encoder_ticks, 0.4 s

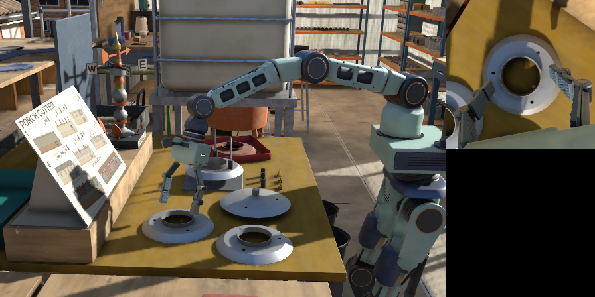R joints -21 70 4 41 7 53 -32, 724 338 945, 20 26 -94, 77 -64 -1, 110. Torso joints 437. Base. Camera 556 1664 1548, 3 -95 -31, -100 -4 1
1806,2845,2095,2513,2126,2646,1688,110,437,0,0,2048

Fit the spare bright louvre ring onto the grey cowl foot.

1808,2854,2098,2517,2128,2626,1683,110,437,0,0,2048
